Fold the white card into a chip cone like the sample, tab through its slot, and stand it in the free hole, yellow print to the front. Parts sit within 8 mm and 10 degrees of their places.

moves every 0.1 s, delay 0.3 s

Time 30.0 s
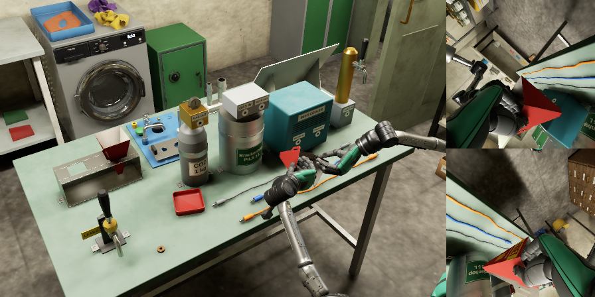C538 R581722523417523550484577439000t516539624i521551626m505549623r487546621l473549609e698719528 L560719512493506600409458496000t516461624i523449626m504450623r488453621l473451609e571732392

hold
hold
R500498499498501502500 L502499500499501506500
R500497499496502503500 L504499501497503511500
R500497500495502503500 L504498501497503512500
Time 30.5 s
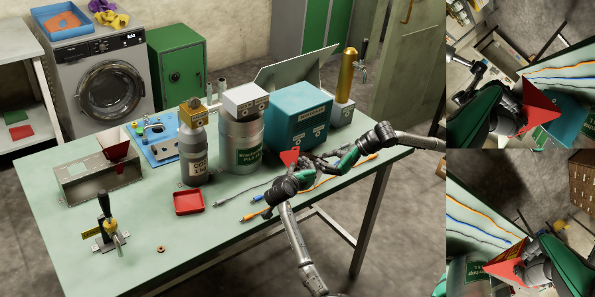C538 R581722523417523550484577439000t516539624i521551626m505549623r487546621l473549609e698719528 L560719512493506600409459496000t516460624i522449626m504450623r488454620l473451609e571732392

R500499500496501502500 L503499501498502509500
hold
Rt499518492m500496498
hold
hold
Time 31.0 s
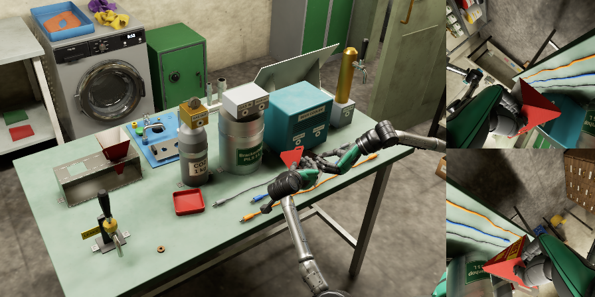C538 R581721523417523551479573434000t516539624i521551626m505549623r487546621l473549609e699720528 L561719513495509600416445501000t516460624i522449626m504450623r488454620l473451609e570729393

L500499500
hold
R501498500 L500499500t498480492i498516494r500502499
hold
L501499500
R500500499
Lr501503498
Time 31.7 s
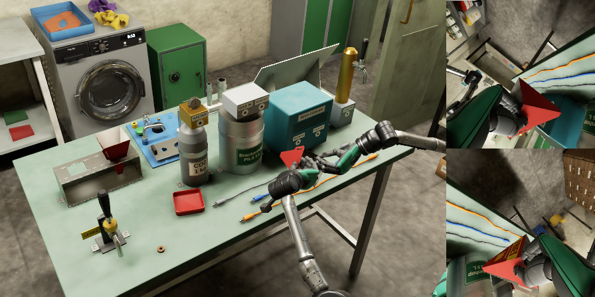C538 R581721523417523551479573434000t516539623i521551626m504549623r487546621l473549609e699720528 L561719512495509600416445501000t515461624i522449626m504450623r488454620l473451609e570729393

hold
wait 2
R500499500500500501500 L500499500500500501500
L501500500499502505500
R501499500t498518493i499487495 L502501500498503510500
L502501500498504513500
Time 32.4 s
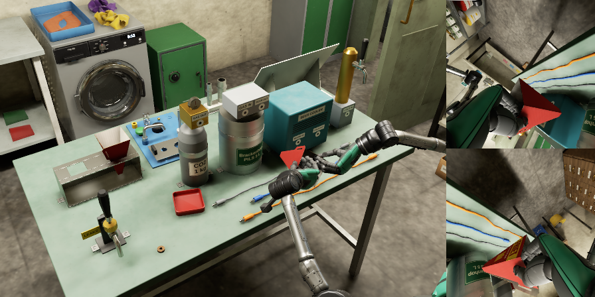C538 R581721523417523551479573434000t516539623i521551626m504549623r487546621l473549609e699720528 L561719512495509600416445501000t515461625i522450626m504450623r488454620l473451609e570729393

R501500499499500500500 L502501500498504512500
L501500500498503508500
L501500500
R500499500 L500500500500500501500
hold
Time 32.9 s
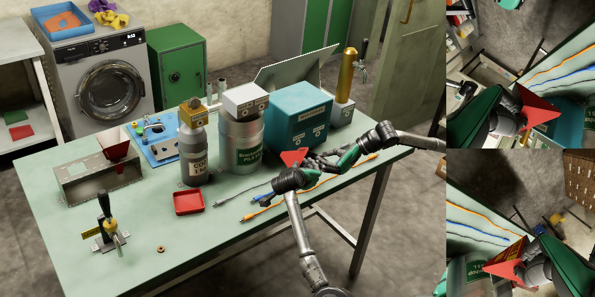C538 R581721523417522551478572434000t515538624i521550626m504549623r487547621l473549609e699720528 L562720512499511599427432507000t515461625i522450626m504450623r488454620l473451609e569726394

hold
Rt499510497i499494498m500498500r500499500
Rt501500500i500501500m500499500r500499500
Rt500499500m500501500r500501500l500501500
Rt500499499i500502500m500502499r500502500l500502500
Rt499499500i500507502m500503500r500504500l500503500
Rt499498500m500503500l500504500
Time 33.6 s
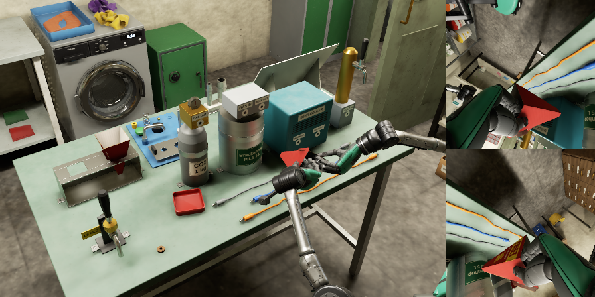C538 R581721523417523551478572434000t516537624i521550626m504549624r487547622l473549609e699720528 L562720512499511599428431507000t515461625i522450626m504451623r488454620l473451609e569726394

Rt499493500i500514499m500510501r500513501l499510500
Rt500494500i500506498m500510501r500510500l500513500
Rt500498500i500508499r501507499l500510500
Ri500502500m500504501r500505500l500506500
R503499498t500501500r500504500l500502500 L501499500
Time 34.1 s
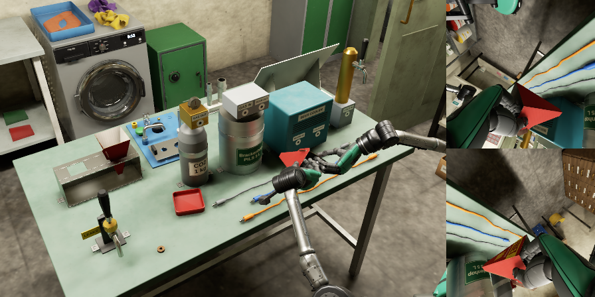C538 R581721523417523551479572434011t515532624i521559626m504557624r487556622l472557609e699720528 L562720512499511599428431507000t515461625i522450625m504450623r488453620l473451609e569726394

R509498494
R516496489
R523495485
R522495486
R513498492500501500500 Le496491495
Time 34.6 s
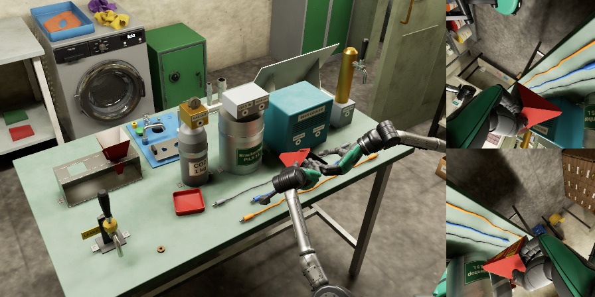C538 R583720521417522551479572434017t515531624i521563626m504563625r487563621l472565609e702720528 L562720513499511599428431507000t515461625i522450625m504450623r488453620l473451609e569726394

Le492484491
R499500500500500500500 Le491481490
R502500497 L498501499501500499500e493486491
R512498491 L496501498504498496500e497498489
R521498485 L493504496507495494500
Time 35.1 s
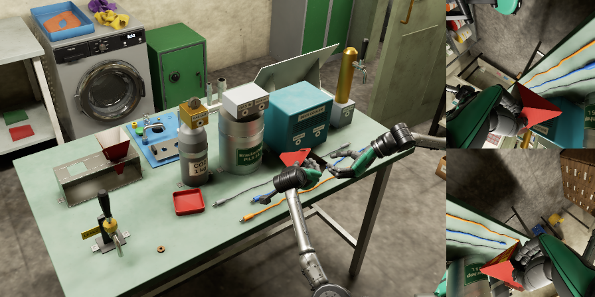C538 R590719517417522552478572434017t515531624i521563626m504563625r487563621l472565609e707719528 L563720513499511599428431507000t515461625i522450625m504450623r488453620l473451609e566721391

R521498485 L491506495511492491500
R516500488 L489506494513491489500
R511501491501500499500 L487506494513490488500t500479491i498513495m501502499
R509501493 L487505495513490488500
R508501493 L488504495513490488500
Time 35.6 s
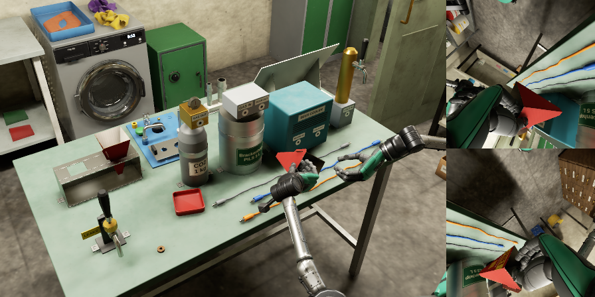C538 R597718512417522552478572434017t515531624i521563626m504563625r487563621l472565609e713718528 L559721511492500600421438494000t515461625i522450625m504450623r488453620l473451609e566726384

R507501494 L488503495512489488500
R507501495 L488502495512489488500
R506501495 L487501495512489488500
R505502495 L487501495511488487500
R504502496 L487500495510488487500e509516492
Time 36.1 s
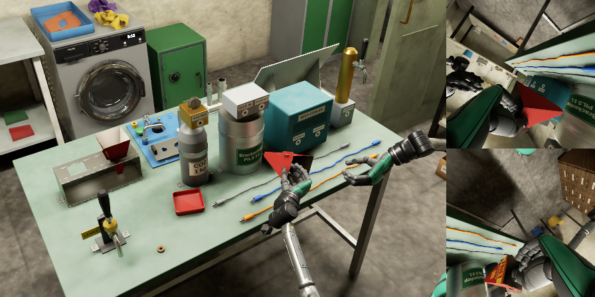C538 R601719508417522552479573435017t515531624i521563626m504563625r487563621l472565609e716717528 L552723508472483594414460467000t516461625i523451625m505450623r488453621l473451609e571737377

R504501496 L488499494510488487500e510515494
R504501497 L487498494510488487500e511515497
R504501497 L487496495510488487500i496514494m500501499r501505497
R504502496 L486497495509488487500
R503502497 L486496495508488486500
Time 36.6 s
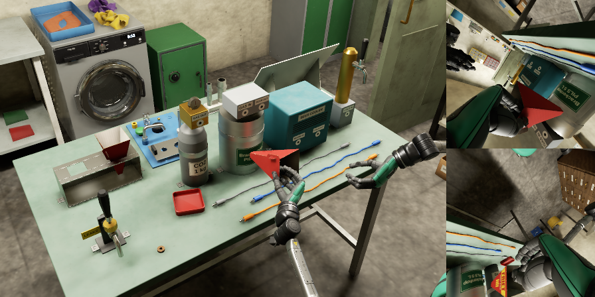C538 R603720506417522552479573435017t515531624i521563626m504563625r487563621l472565609e718717527 L544723505449475582417488445000t516461625i523451625m505450623r488453621l473451609e576746374

R502501498501500499500 L486495495507487486500
R502501498 L486493495507487486500
R502501497 L485493494507487486500
R502502497 L485492494506488485500
R502501498 L484491494505488485500
